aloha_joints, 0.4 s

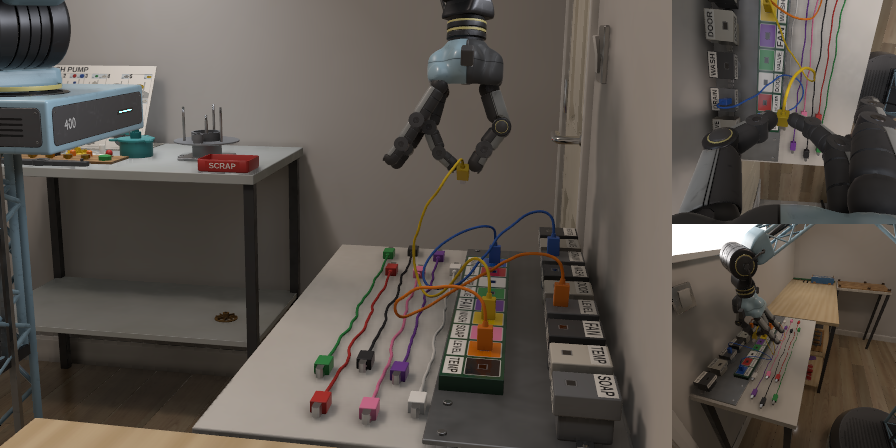R joints 29 53 57 95 119 -69 48, 762 31 201, 1 -22 -97, -100 0 -1, 12, tips 0 -21 176, 30 104 173, 0 15 178, -30 102 174. Torso joints 596. Base. Camera 799 -1277 394, -17 96 -22, 98 17 0
[0.512, 0.931, 0.992, 1.667, 2.083, -1.213, 0.844, 0.08, 0.000, -0.021, 0.176, 0.030, 0.104, 0.173, 0.000, 0.015, 0.178, -0.030, 0.102, 0.174, 0.596, 0.000, 0.000, 0.000]

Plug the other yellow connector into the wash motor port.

[0.300, 0.971, 0.820, 1.498, 1.932, -1.414, 0.893, 0.00, 0.000, -0.008, 0.171, 0.030, 0.108, 0.170, 0.000, -0.003, 0.170, -0.030, 0.109, 0.169, 0.597, 0.000, 0.000, 0.001]
